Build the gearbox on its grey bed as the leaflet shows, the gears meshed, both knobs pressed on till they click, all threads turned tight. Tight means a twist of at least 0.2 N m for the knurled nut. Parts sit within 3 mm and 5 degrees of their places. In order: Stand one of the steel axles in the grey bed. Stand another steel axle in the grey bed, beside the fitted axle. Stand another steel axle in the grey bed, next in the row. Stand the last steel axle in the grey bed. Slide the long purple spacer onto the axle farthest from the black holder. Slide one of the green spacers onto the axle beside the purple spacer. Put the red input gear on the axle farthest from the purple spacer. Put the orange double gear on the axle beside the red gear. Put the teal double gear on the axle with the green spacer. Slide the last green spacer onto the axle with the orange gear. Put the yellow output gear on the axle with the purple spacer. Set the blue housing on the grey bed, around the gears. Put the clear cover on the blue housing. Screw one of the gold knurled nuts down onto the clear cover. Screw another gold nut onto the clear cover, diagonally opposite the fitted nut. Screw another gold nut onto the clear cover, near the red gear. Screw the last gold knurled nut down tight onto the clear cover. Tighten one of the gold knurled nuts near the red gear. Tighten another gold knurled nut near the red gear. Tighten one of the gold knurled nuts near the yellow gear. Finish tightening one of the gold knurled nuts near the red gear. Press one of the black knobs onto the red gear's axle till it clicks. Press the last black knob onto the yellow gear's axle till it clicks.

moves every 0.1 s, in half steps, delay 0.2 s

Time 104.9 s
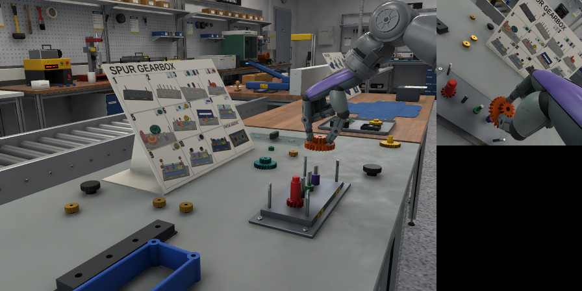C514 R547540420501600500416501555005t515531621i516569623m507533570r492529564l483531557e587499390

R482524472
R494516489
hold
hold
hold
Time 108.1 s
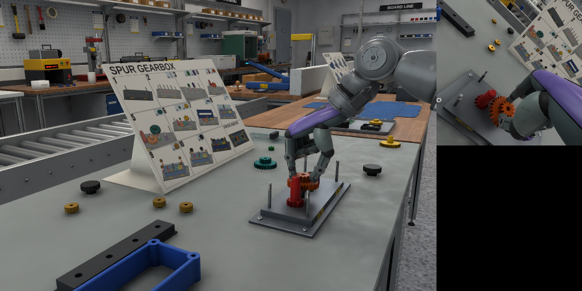C514 R538554408501600500412501548004t516532621i515570623m507533570r492529564l483531556e581511382

R501510501i502486497
R503510500
R501510499
R501510499
R503510500
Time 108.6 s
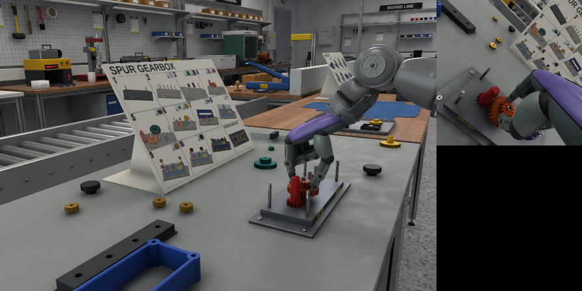C514 R538557408501600500412501548004t516532621i516569623m507533570r492529564l483531556e581514382

R503508500
R501504501
hold
R503500500
hold
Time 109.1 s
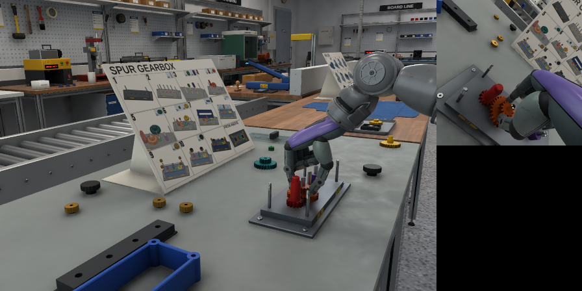C514 R538560408501600500412501548004t516532621i516569623m507533570r492529564l483531556e581516382

hold
hold
R501498501500498500500t500506498i500493499r500500499
R501498501499496501500t500501500i500501500r500500499
Rt500499500r499500500
Rr499500500
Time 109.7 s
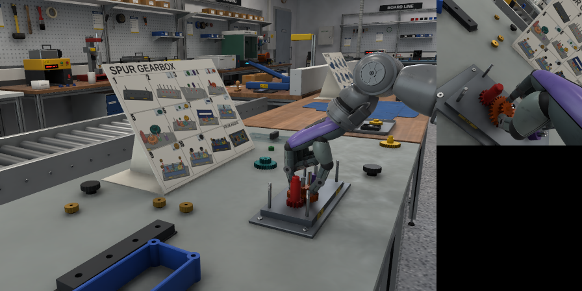C514 R538560408501600500412501547005t516531622i515570623m507533570r492529564l483531556e581516382

Rt500499500i501500500r499500500
Rt500499500i500501500r500500499
Rt500494500i500505500m500500501r500500501l500500501
Rt499489500i499508500m500501508r500500503l500501505
Ri499506500m500501511r500501509l500499507
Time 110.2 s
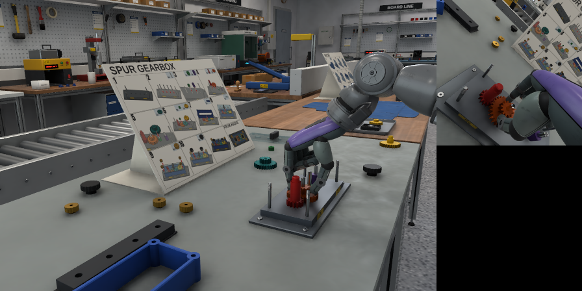C514 R538560408500600499411501546008t516529622i516572623m507533570r492529564l483531556e582516382

Rt499494500m499502511l500501507
R501496499i500499500m499503508
R501486499i500498500m500501503r499502505l500502507
R502472504m500501503r499502505l500501506
R499452524i500498500m500501503r499501503l500501502
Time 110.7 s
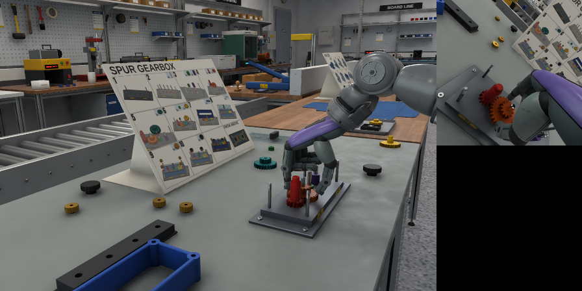C514 R538559408500600499411501546023t515519622i515578623m506535583r492530573l482531565e582516382

R496438548500502500500r500500501l500501502
R491444574500504500500l500500502
R487460595l500500502
R488474606501504501500
R488484612501506501500
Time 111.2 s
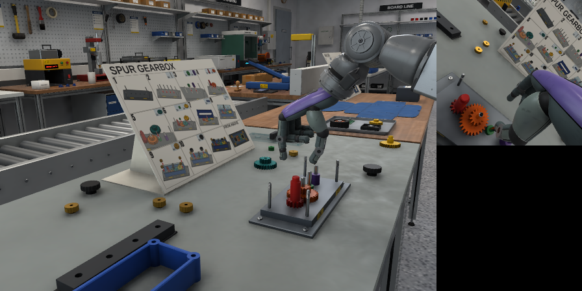C514 R536547420500600499412501548023t515519622i515576623m506536586r491531578l482532570e579506391

R486494608
R486502608503504500500
R488512609503506500500
R488522606501506501500
R487534598501504501500
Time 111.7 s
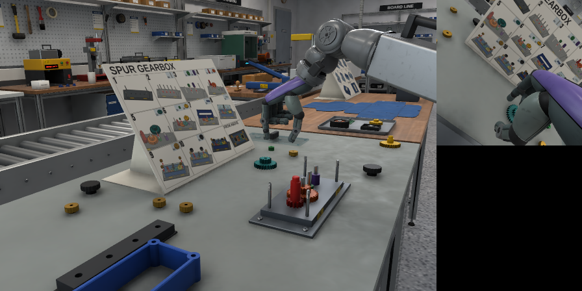C514 R532545450501600499414501551023t515519622i515576623m506536586r491531578l482532570e573502417

R490542581501504501500
R495546553
R499540524
R502522507
hold
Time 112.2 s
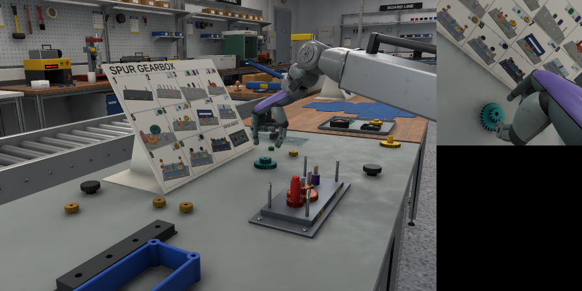C514 R529555471500600499416501554023t515519622i515576623m506536586r491531578l482532570e568509438

hold
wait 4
R503498497
hold
hold
R501500499
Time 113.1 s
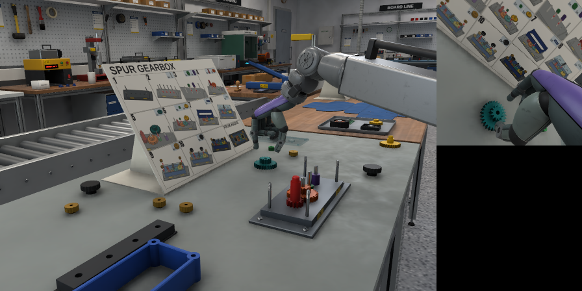C514 R529557471500600500416500554023t515519622i515576623m506536586r491531578l482532570e568512439

R501512499
R501526499
R501530499
R501524499t500501500
R501514499t500504500i500496500
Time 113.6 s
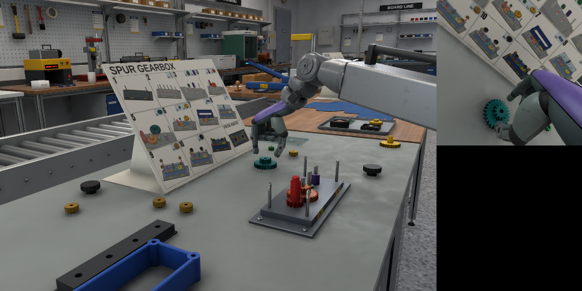C514 R529561471500600500416500554023t515519622i515576623m506536586r491531578l482532570e568514438

R501508499
Rt500504500
Rt500504500i500497500
hold
Rt500499500i500497500
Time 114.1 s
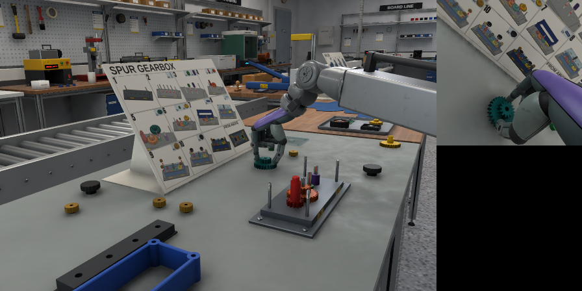C514 R529564470500600500416500554017t515523622i516572623m506536586r491531578l482532570e568518438

Rt500497500i500497500
Ri500497500
Ri500496500
Ri500496500
Ri500496499
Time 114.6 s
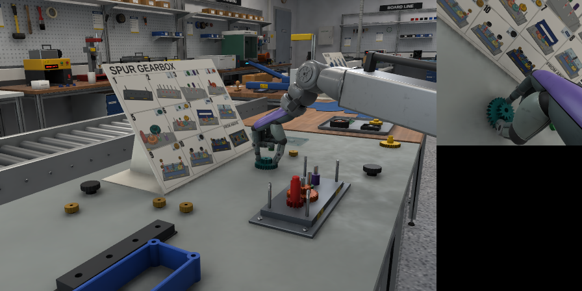C514 R529564470500600500416500554016t515522622i516568623m506536586r491531578l482532570e568518438

Ri500495499
Ri500497500
Rt500503500i500503501
Rt500509499i500499500m500499498r500500497l501500499
Rm500498496r500499496l501499496
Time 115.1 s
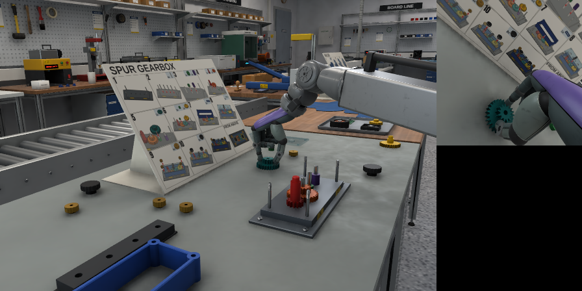C514 R529564470500600500416500554014t515521622i516564622m506536587r491531578l482532570e568518438

Rt501509498i501493499m500498496r500499496
Ri501492499m500498496r500499496l501499496
Ri501492498m500498496r500499496l501499496
Rt501508498m500499496r500499496
Rm500499496r500499496l501500497
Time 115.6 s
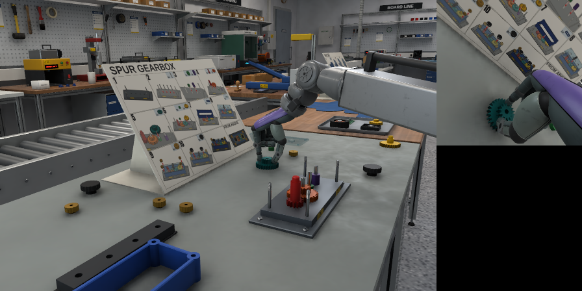C514 R529564470500600500416500554009t515525622i516564623m506534582r492530574l483531565e568518438

Ri501493499m500499496r500499496l501500497
Rm500499496r500499496
hold
Rt500507499m500500497r500500497l500501499
hold
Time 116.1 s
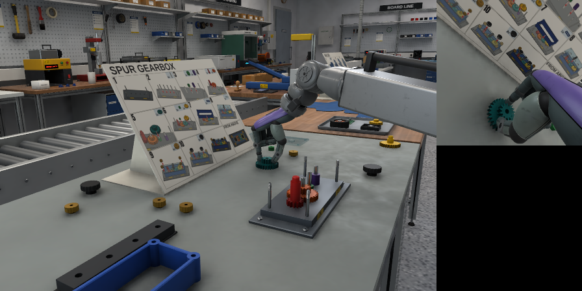C514 R529564470500600500416500554008t515526622i516564623m506532576r492528569l483530560e568518438

R501494499t500509498i501492498m500500497r500500497
R504472493r500500497l501500499
R507448484m500500498
R513434460t501510497m500500498r500500497
R518432434i501491498
R522442419t501511497i501490498
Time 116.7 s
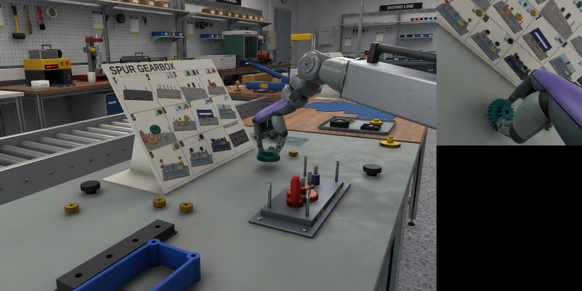C514 R529557468500600500416500554008t515525622i516564622m507532572r492528566l483531558e569513437

R524454410500500500500t502512497i502488498r500501498
R525464403t501513497i502486497
R527472402t502515496i503485496m500500499
R527482399
R527490399i502486496l501500500
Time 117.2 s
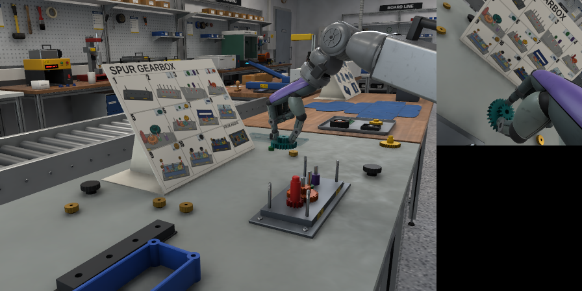C514 R535545445500600501416499554007t515526622i516563622m507532571r492529565l483531557e575502417

R525500403
R523510414
R517522441
R509526467
R505516486
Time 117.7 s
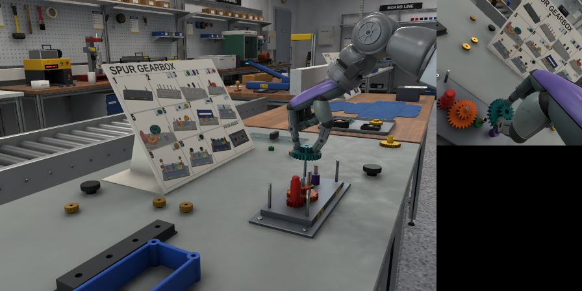C514 R541545421500600501416499554007t515526622i516563622m507532570r493529564l484531557e582503393

R503504494
hold
hold
hold
R501504499499500499500
R500508497
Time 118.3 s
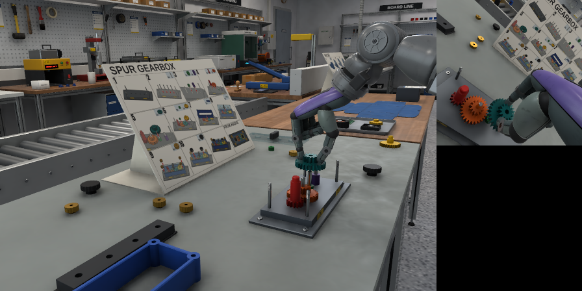C514 R542548418500600500416500554007t515526622i516563622m507532570r493529564l484531557e584506389

R501508499
R503506500
R503504500
R501504499
hold
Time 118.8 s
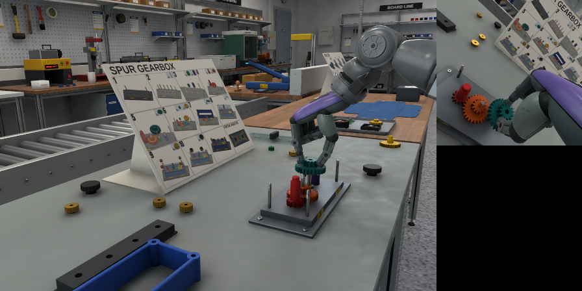C514 R542550417500600499416501554007t515526622i516563622m507532570r493529564l484531557e583507389

R503504500
R503506500
R503508500
R501510501
R501510501
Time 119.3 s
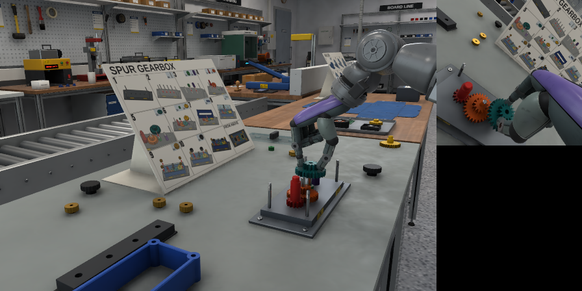C514 R542551417500600499416501554007t515526622i516563622m507532570r493529564l484531557e583509388

R503510500
R501510499
R501510499
R503510500t503516495i502487497r499500498
R503510500
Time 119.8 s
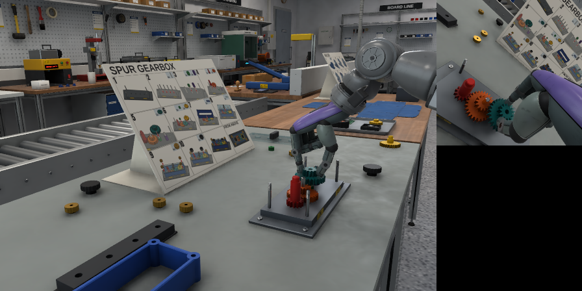C514 R542555417500600499416501554007t515526622i516563622m507532570r493529564l484531557e584511388

R501508501
R501504501i502485496
R503502500
hold
hold
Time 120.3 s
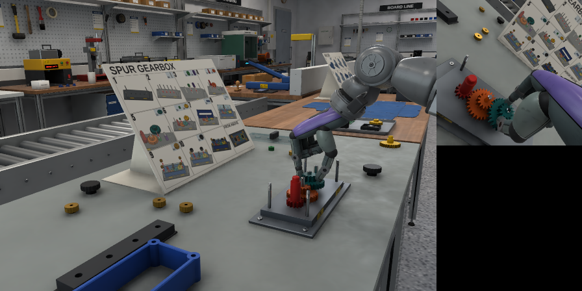C514 R542557417500600499416501554007t516527622i517564623m507532570r492529564l483531556e584513388

hold
Rt501513496i501487497
R500498500500496500500t500506499i500494499r500500499l500500501
Rt500499500i501500500r501500500l501500500
Ri501500500r499500500l501500500
R503500500i500501500r499500500l501500500
Rt501500500i500501500r499500500
